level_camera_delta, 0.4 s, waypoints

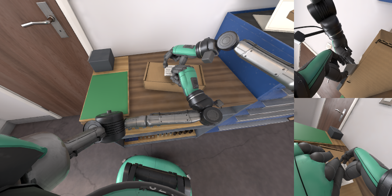R 94 315 386, -34 93 10, -74 -33 59, 27, tips 15 26 124, 23 68 126, 6 68 126, -10 40 66, -21 39 60. L 102 303 330, -52 44 73, -11 82 -57, 10, tips 15 -29 124, 15 -65 125, 6 -43 74, -10 -40 66, -22 -39 60. Base. Head 12 42. Camera 1179, -4 83 56, 100 5 0

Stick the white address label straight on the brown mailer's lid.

R500510496499501500515t502485501i500500500m500500500r500500499l500500499 L500500501500500500499t501501500i499500500m500500500r500501499l500501499 B500500500
